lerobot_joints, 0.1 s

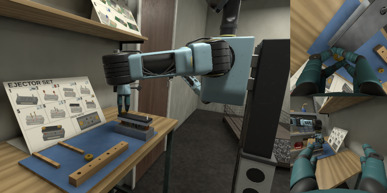R joints 11 30 33 100 -71 92 -147, 473 -321 1157, 46 89 -7, 89 -46 2, 112, tips 19 -66 131, 19 66 131, -19 66 131, -19 -66 131. L joints 79 35 -83 98 -99 91 -166, 475 113 985, 0 0 -100, -67 74 0, 0, tips 20 0 126, 19 -11 133, -19 3 125, -19 12 133. Torso joints 756. Base. Camera 5 774 1226, 46 -87 -20, -88 -47 4
{"right_j1.pos": 11.0, "right_j2.pos": 29.9, "right_j3.pos": 32.6, "right_j4.pos": 100.2, "right_j5.pos": -71.5, "right_j6.pos": 91.7, "right_j7.pos": -147.0, "right_grip.pos": 100, "right_thumb_x.pos": 18.6, "right_thumb_y.pos": -65.8, "right_thumb_z.pos": 131.2, "right_index_x.pos": 18.6, "right_index_y.pos": 65.7, "right_index_z.pos": 131.2, "right_middle_x.pos": -18.6, "right_middle_y.pos": 65.7, "right_middle_z.pos": 131.2, "right_ring_x.pos": -18.6, "right_ring_y.pos": -65.7, "right_ring_z.pos": 131.2, "left_j1.pos": 79.3, "left_j2.pos": 35.3, "left_j3.pos": -83.5, "left_j4.pos": 98.2, "left_j5.pos": -98.7, "left_j6.pos": 91.2, "left_j7.pos": -165.6, "left_grip.pos": 0, "left_thumb_x.pos": 19.5, "left_thumb_y.pos": 0.1, "left_thumb_z.pos": 125.7, "left_index_x.pos": 18.6, "left_index_y.pos": -10.6, "left_index_z.pos": 132.7, "left_middle_x.pos": -18.6, "left_middle_y.pos": 3.0, "left_middle_z.pos": 124.8, "left_ring_x.pos": -18.6, "left_ring_y.pos": 12.4, "left_ring_z.pos": 132.9, "t1.pos": 755.5, "forward.pos": 0.0, "left.pos": 0.0, "turn_left.pos": 0.0}

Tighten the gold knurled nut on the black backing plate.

{"right_j1.pos": 11.1, "right_j2.pos": 30.0, "right_j3.pos": 32.4, "right_j4.pos": 100.1, "right_j5.pos": -71.5, "right_j6.pos": 91.7, "right_j7.pos": -147.0, "right_grip.pos": 100, "right_thumb_x.pos": 18.6, "right_thumb_y.pos": -65.8, "right_thumb_z.pos": 131.2, "right_index_x.pos": 18.6, "right_index_y.pos": 65.7, "right_index_z.pos": 131.2, "right_middle_x.pos": -18.6, "right_middle_y.pos": 65.7, "right_middle_z.pos": 131.2, "right_ring_x.pos": -18.6, "right_ring_y.pos": -65.7, "right_ring_z.pos": 131.2, "left_j1.pos": 78.1, "left_j2.pos": 35.2, "left_j3.pos": -82.8, "left_j4.pos": 98.1, "left_j5.pos": -99.6, "left_j6.pos": 91.4, "left_j7.pos": -143.8, "left_grip.pos": 21, "left_thumb_x.pos": 18.5, "left_thumb_y.pos": 21.1, "left_thumb_z.pos": 130.7, "left_index_x.pos": 18.6, "left_index_y.pos": -19.1, "left_index_z.pos": 131.3, "left_middle_x.pos": -18.6, "left_middle_y.pos": -22.0, "left_middle_z.pos": 130.8, "left_ring_x.pos": -18.6, "left_ring_y.pos": 20.4, "left_ring_z.pos": 131.9, "t1.pos": 755.3, "forward.pos": -0.2, "left.pos": 0.2, "turn_left.pos": 0.0}
